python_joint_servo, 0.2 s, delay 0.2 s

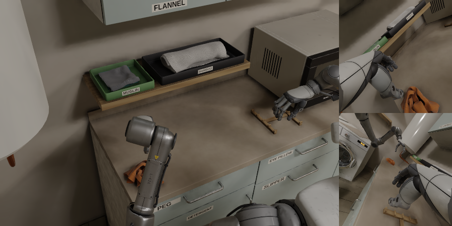R joints 52 47 -25 88 113 -81 -52, 661 -169 114, -2 37 -93, -6 93 37, 42, tips 14 22 134, 25 80 136, 6 80 135, -12 80 132. L joints 24 46 15 130 51 -98 18, 581 416 180, 24 -3 -97, -95 17 -25, 67, tips 12 -9 134, 25 -93 135, 6 -93 135, -12 -93 132. Torso joints 663. Base. Camera -330 543 996, 78 -18 -61, -23 -97 -1
right.servo_j([0.913, 0.819, -0.429, 1.528, 1.975, -1.416, -0.909])
right.gripper.move(0.042)
right.move_thumb(0.014, 0.022, 0.134)
right.move_index(0.025, 0.080, 0.136)
right.move_middle(0.006, 0.080, 0.135)
right.move_ring(-0.012, 0.080, 0.132)
left.servo_j([0.411, 0.804, 0.262, 2.262, 0.886, -1.706, 0.310])
left.gripper.move(0.067)
left.move_thumb(0.012, -0.009, 0.134)
left.move_index(0.025, -0.093, 0.135)
left.move_middle(0.006, -0.093, 0.135)
left.move_ring(-0.012, -0.093, 0.132)
torso.move(0.663)
base.move(0.000, 0.000, 0.000)

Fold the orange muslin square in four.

right.servo_j([0.914, 0.818, -0.429, 1.526, 1.974, -1.417, -0.909])
right.move_thumb(0.014, 0.021, 0.134)
right.move_middle(0.006, 0.081, 0.135)
left.servo_j([0.325, 0.798, 0.277, 2.258, 0.946, -1.658, 0.237])
left.gripper.move(0.073)
left.move_thumb(0.011, -0.006, 0.134)
left.move_index(0.025, -0.096, 0.135)
left.move_middle(0.006, -0.096, 0.135)
left.move_ring(-0.011, -0.097, 0.132)
